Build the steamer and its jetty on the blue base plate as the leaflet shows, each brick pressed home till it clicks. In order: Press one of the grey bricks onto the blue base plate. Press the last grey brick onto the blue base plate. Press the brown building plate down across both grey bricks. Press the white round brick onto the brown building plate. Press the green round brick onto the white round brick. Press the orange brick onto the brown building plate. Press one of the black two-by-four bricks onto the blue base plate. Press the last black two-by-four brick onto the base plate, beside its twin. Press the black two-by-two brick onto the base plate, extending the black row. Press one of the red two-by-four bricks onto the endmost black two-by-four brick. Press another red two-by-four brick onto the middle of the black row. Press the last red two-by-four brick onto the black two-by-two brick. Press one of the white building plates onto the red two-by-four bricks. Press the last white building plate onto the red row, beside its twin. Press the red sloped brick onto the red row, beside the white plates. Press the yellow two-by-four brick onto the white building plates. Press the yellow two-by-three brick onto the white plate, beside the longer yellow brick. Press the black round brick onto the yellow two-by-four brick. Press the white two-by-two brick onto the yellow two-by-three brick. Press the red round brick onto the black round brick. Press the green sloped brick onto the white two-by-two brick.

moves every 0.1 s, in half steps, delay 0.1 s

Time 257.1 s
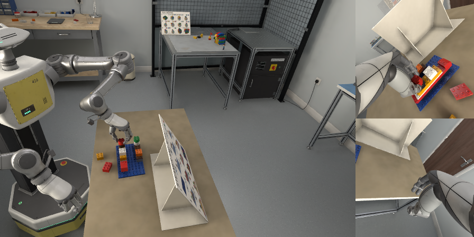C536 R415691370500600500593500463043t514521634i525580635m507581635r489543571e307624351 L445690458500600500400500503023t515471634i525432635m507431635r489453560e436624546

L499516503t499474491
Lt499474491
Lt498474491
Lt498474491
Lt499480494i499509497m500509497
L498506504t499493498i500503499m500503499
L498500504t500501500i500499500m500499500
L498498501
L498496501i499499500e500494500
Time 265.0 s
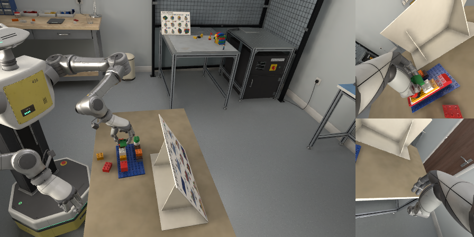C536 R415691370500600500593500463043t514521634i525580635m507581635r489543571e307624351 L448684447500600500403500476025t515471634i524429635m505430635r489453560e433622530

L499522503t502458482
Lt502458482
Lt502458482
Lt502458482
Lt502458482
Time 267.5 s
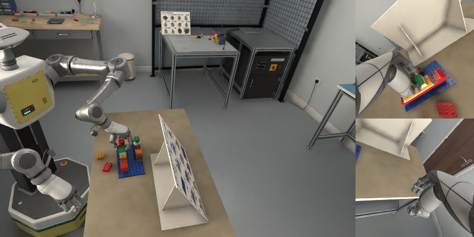C536 R415691370500600500593500463043t514521634i525580635m507581635r489543571e307624351 L448691447501600499403500477025t515471634i524429635m505430635r489453560e433626530

Lt499459482
Lt505458481
L499510503t502477493i499511497m501511496
L499502503t500501500i500501500m500501500
L498498504i500499500m499500500
Lm499499500
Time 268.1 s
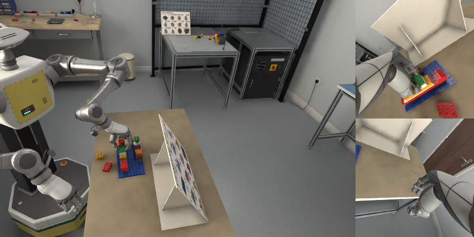C536 R415691370500600500593500463043t514521634i525580635m507581635r489543571e307624351 L448690447500600499403500477028t515473634i525429635m506429635r489453560e433625530

L497492502
L497478502t500499500
L493460507t500503500i500496500m500497500
L486446514t499507500i500492500m501492500r500502504
L472436526t499509500i501489500m501489500r500501505e492440517
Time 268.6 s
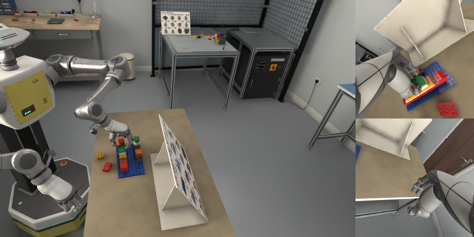C536 R415691370500600500593500463043t514521634i525580635m507581635r489543571e307624351 L447685448500600499403500477033t514475634i525425635m505426635r489453560e433622531

L456428539t499509500i501489500m501488500r500501506e486416522
L446428548t499509500i501489500m501489500r500501506e481410529
L444434549t498510500i500489500m501490500e478416529
L449450546t498510500i500490500m501491500r500502504e481436525
L456466539i500495500r500501502
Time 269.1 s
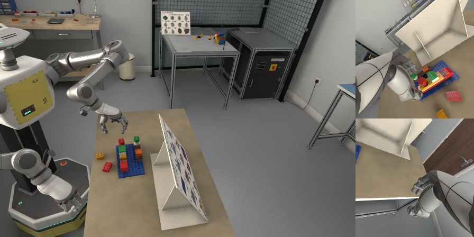C536 R415691370500600500593500463043t514521634i525580635m507581635r489543571e307623351 L436669457501600499403501477065t512490634i526407636m507408635r489456569e429601539

L468482528504500502500
L484492516t500501500
hold
hold
hold
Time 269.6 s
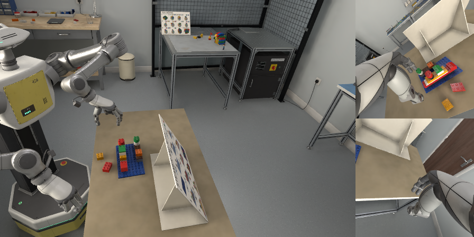C536 R415691370500600500593500463043t514521634i525580635m507581635r489543571e307624351 L430665462500600500403500477074t511495634i526404636m507404635r489457571e428598541

hold
hold
hold
hold
hold
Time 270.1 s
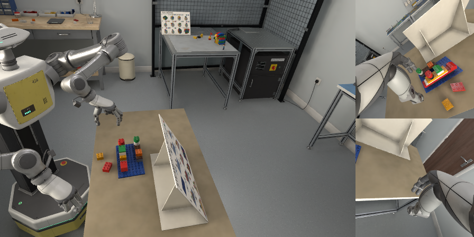C536 R415691370500600500593500463043t514521634i525580635m507581635r489543571e307624351 L430665462500600500403500477074t511495634i526404636m507404635r489457571e428598541

hold
hold
hold
hold
hold
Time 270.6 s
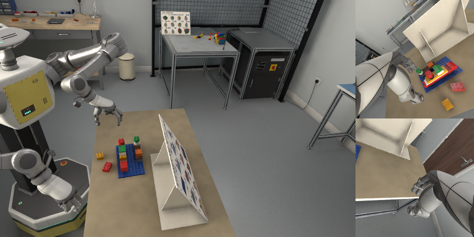C536 R415691370500600500593500463043t514521634i525580635m507581635r489543571e307624351 L430666462500600500403500477074t511495634i526404636m507404635r489457571e428598541

done
